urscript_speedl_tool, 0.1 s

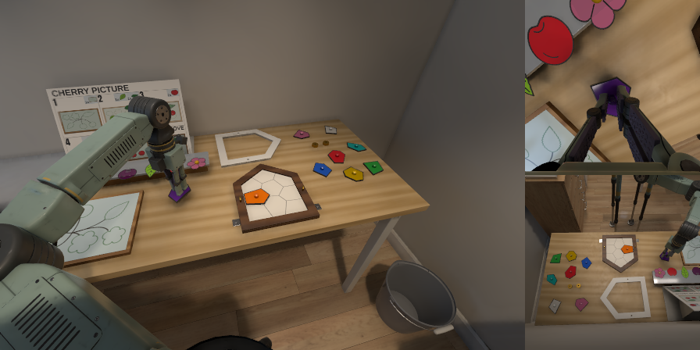R -262 477 488, 1 100 1, 93 0 -36, 14. Base. Camera 531, 0 66 75, 100 0 0

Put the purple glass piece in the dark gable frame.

speedl(in_tool([0.131, 0.176, -0.027, -0.02, 0.01, 0.60]), a=5)
rq_move(240)
set_base([0.000, 0.000, 0.00])
